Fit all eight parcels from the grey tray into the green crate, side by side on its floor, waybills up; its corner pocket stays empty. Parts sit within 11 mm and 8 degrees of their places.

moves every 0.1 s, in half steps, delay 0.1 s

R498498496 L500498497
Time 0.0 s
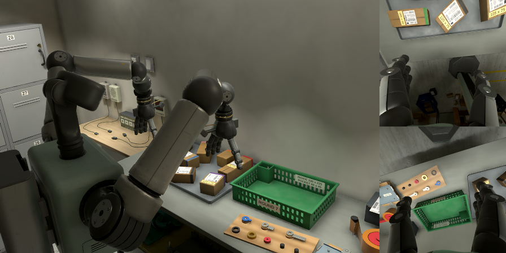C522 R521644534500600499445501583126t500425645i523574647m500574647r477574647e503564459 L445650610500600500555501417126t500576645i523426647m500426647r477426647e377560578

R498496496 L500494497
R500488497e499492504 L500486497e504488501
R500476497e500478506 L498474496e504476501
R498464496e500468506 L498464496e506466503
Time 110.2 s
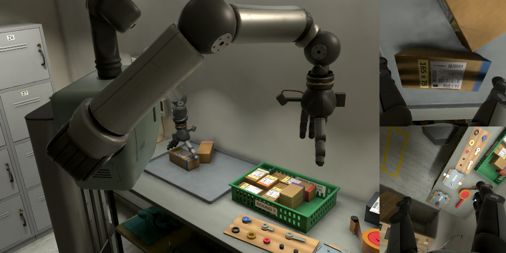C522 R570597451499600499518501598126t500425645i523574647m500574647r477574647e505517409 L478702663500600500562500422126t500602625i523397629m500398629r477399629e457569618

L498508499t500495505i500506504m500506504r500506504
L501508498m500505503e525506500
Lt500495505i500504502m500505503r500506503
Lt500494505i500504502m500505503r500505503
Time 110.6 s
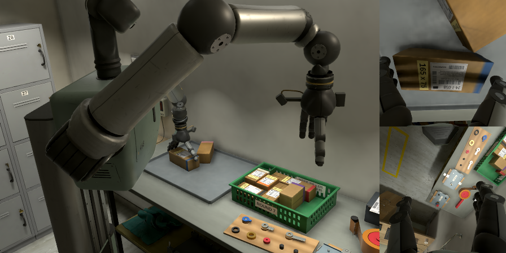C522 R570597451499600499518501598126t500425645i523574647m500574647r477574647e505517409 L478703663501600500562500422126t500599628i523402632m500402632r477403632e459569618

L497496497500500500500t500493506i500504502m500505503r500505503
Lt500493505i500504502m500505502r500505503e513502500
Lt500493505i500504502m500504502r500504503
Lt500499501i500504503m500499499r500499499e515498499
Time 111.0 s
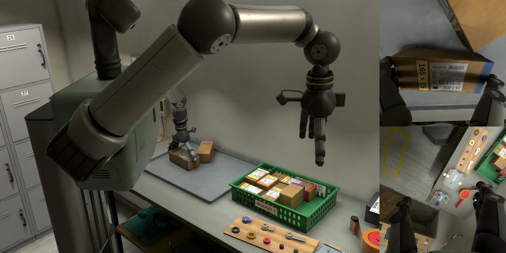C522 R570597451499600499519501598126t500425645i523574647m500574647r477574647e505517409 L478703662500600500562499422126t500594633i523407634m500408635r477408635e460569618

Lt500498501i500499499m500499500r500501500
Lt500495503i500501500m500502501r500503502
Lt500491505i500502501m500505502r500506503
Lt500490506i500505503m500506503r500507504
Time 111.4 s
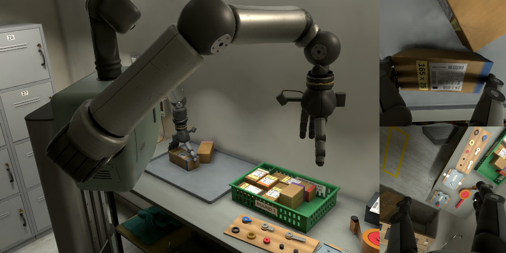C522 R570597451499600499519501598126t500425645i523574647m500574647r477574647e505517410 L478703662500600499562499422126t500591635i523408635m500409635r477409635e462568618

hold
L498496499m500503502
L498484499
L498468499
L496456499m500503502
L496454499
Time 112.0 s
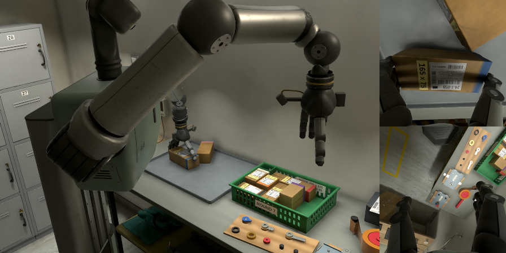C522 R570597451499600499519501598126t500425645i523574647m500574647r477574647e505517410 L478700663500600499562499422126t500590636i523409636m500410635r477410636e460566618

L499468497
L499486497
L498496499
hold
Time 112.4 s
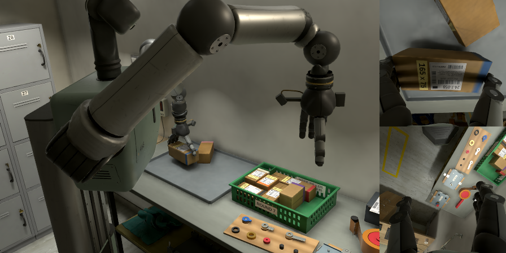C522 R570597450499600499519501598126t500425645i523574647m500574647r477574647e505517409 L478694662500600500562500422126t500590636i523409636m500410635r477410636e457562617

Lt500493504r500506504
hold
L497486497
L497470497
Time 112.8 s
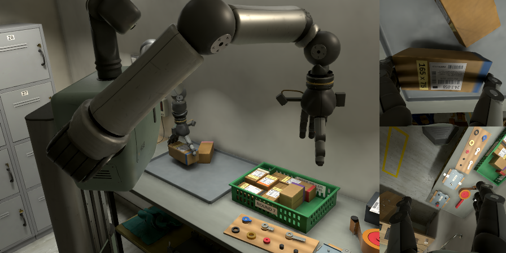C522 R570597451499600499518501598126t500425645i523574647m500574647r477574647e505517410 L478695663500600499562500422126t500590636i523409636m500410636r477410636e457562617

L499444496
L505416491500498500500
L527416471500488500500e471448486
L559446440500476500500e482474491
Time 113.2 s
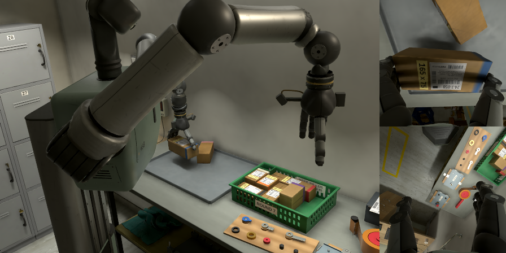C522 R570597451499600499518501598126t500425645i523574647m500574647r477574647e505517410 L479684662500600500563500422126t500590636i523409636m500410636r477410636e453554615

L584474417500468500500e498498499
L593488412500464500500
L592492412500464500500t500494503i500504502r500507503
L591492411500464500500
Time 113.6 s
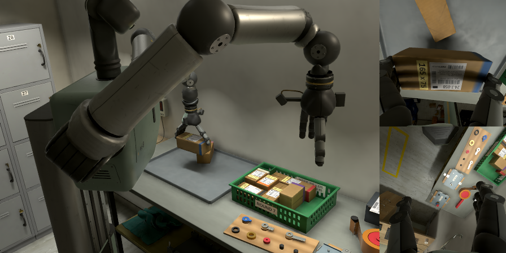C522 R570597450499600499519501598126t500425645i523574647m500574647r477574647e505517410 L495676647500600501578500438126t500590636i523409636m500410636r477410636e451550614

L587490414500466500500
L589490410498466499500e538542511
L589492410498464499500
L591494411500464500500
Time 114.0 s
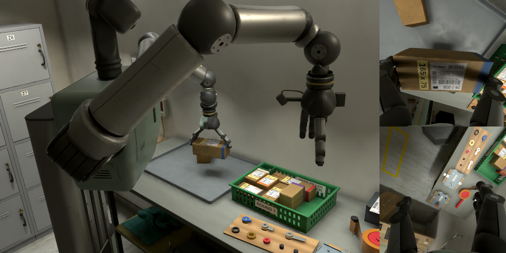C522 R570597451499600499519501598126t500425645i523574647m500574647r477574647e505517409 L515675628500600501592501460126t500590635i523411636m500410636r477411636e457556616

L587494414500466500500
L591494411501464498500
L588494412501464498500
L588494412500466500500
